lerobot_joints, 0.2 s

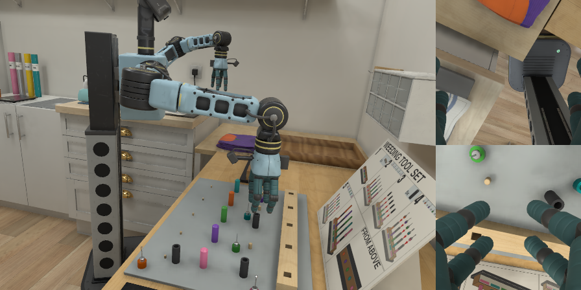R joints 77 102 -83 86 94 -84 -95, 330 -617 119, 0 1 -100, 18 98 1, 31, tips 18 -23 131, 19 24 132, -19 23 131, -19 -23 131. L joints 131 59 -107 115 -63 98 -35, 393 223 299, 0 0 -100, 0 -100 0, 112, tips 19 66 131, 19 -66 131, -19 -66 131, -19 66 131. Torso joints 622. Base. Camera 66 -1250 466, 22 93 -29, 98 -21 6
{"right_j1.pos": 76.5, "right_j2.pos": 101.6, "right_j3.pos": -82.8, "right_j4.pos": 86.0, "right_j5.pos": 93.7, "right_j6.pos": -84.3, "right_j7.pos": -95.0, "right_grip.pos": 27, "right_thumb_x.pos": 18.4, "right_thumb_y.pos": -23.1, "right_thumb_z.pos": 131.2, "right_index_x.pos": 18.6, "right_index_y.pos": 23.6, "right_index_z.pos": 131.6, "right_middle_x.pos": -18.6, "right_middle_y.pos": 23.0, "right_middle_z.pos": 131.0, "right_ring_x.pos": -18.6, "right_ring_y.pos": -22.6, "right_ring_z.pos": 131.2, "left_j1.pos": 131.3, "left_j2.pos": 58.6, "left_j3.pos": -107.0, "left_j4.pos": 115.0, "left_j5.pos": -63.1, "left_j6.pos": 98.2, "left_j7.pos": -34.8, "left_grip.pos": 100, "left_thumb_x.pos": 18.6, "left_thumb_y.pos": 66.1, "left_thumb_z.pos": 131.0, "left_index_x.pos": 18.6, "left_index_y.pos": -66.1, "left_index_z.pos": 131.0, "left_middle_x.pos": -18.6, "left_middle_y.pos": -66.1, "left_middle_z.pos": 131.0, "left_ring_x.pos": -18.6, "left_ring_y.pos": 66.1, "left_ring_z.pos": 131.0, "t1.pos": 621.9, "forward.pos": 0.0, "left.pos": 0.0, "turn_left.pos": 0.0}

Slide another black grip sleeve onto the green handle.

{"right_j1.pos": 74.4, "right_j2.pos": 99.1, "right_j3.pos": -86.1, "right_j4.pos": 68.2, "right_j5.pos": 96.8, "right_j6.pos": -80.2, "right_j7.pos": -109.9, "right_grip.pos": 28, "right_thumb_x.pos": 18.4, "right_thumb_y.pos": -23.2, "right_thumb_z.pos": 131.1, "right_index_x.pos": 18.6, "right_index_y.pos": 23.7, "right_index_z.pos": 131.5, "right_middle_x.pos": -18.6, "right_middle_y.pos": 22.2, "right_middle_z.pos": 131.1, "right_ring_x.pos": -18.6, "right_ring_y.pos": -22.9, "right_ring_z.pos": 131.2, "left_j1.pos": 131.3, "left_j2.pos": 58.5, "left_j3.pos": -107.0, "left_j4.pos": 115.0, "left_j5.pos": -63.1, "left_j6.pos": 98.2, "left_j7.pos": -34.8, "left_grip.pos": 100, "left_thumb_x.pos": 18.6, "left_thumb_y.pos": 66.1, "left_thumb_z.pos": 131.0, "left_index_x.pos": 18.6, "left_index_y.pos": -66.1, "left_index_z.pos": 131.0, "left_middle_x.pos": -18.6, "left_middle_y.pos": -66.1, "left_middle_z.pos": 131.0, "left_ring_x.pos": -18.6, "left_ring_y.pos": 66.1, "left_ring_z.pos": 131.0, "t1.pos": 621.9, "forward.pos": -0.1, "left.pos": 0.1, "turn_left.pos": 0.0}
